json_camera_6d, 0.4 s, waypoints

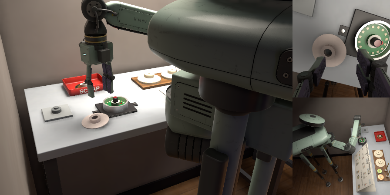R -147 -27 845, -1 90 43, 74 -29 61, 50. Base. Camera 446, 1 -90 -43
{"arm": {"position": [-0.147, -0.027, 0.845], "rotation": [-0.677, -0.321, 0.662, 0.736, -0.287, 0.614], "gripper": 0.050}, "base": [0.000, 0.000, 0.000]}

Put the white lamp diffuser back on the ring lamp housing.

{"arm": {"position": [-0.161, -0.010, 0.827], "rotation": [-0.990, -0.067, 0.127, 0.143, -0.426, 0.893], "gripper": 0.050}, "base": [0.000, 0.000, 0.000]}
